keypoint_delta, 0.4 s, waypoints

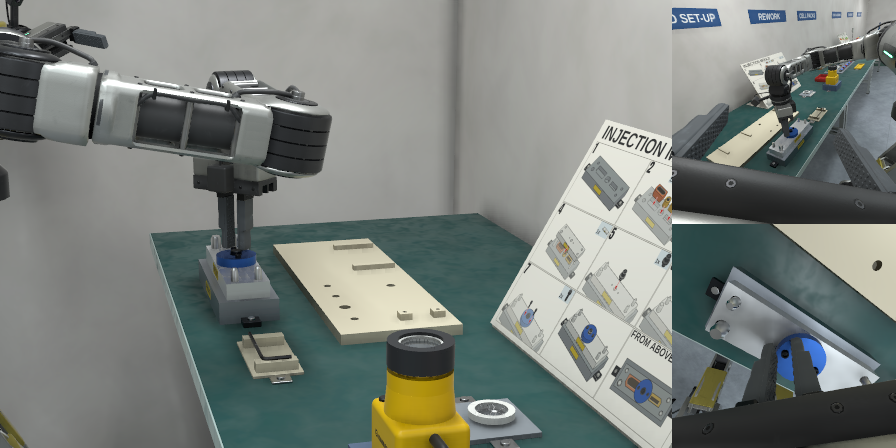R -143 392 1509, 0 100 0, 87 0 -49, 16. L -411 152 1713, 75 7 -65, -63 35 -69, 110. Base. Camera 471, 0 24 97, 100 0 0

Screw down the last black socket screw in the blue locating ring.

R496500501490500472509500527 L500500500 B500500500
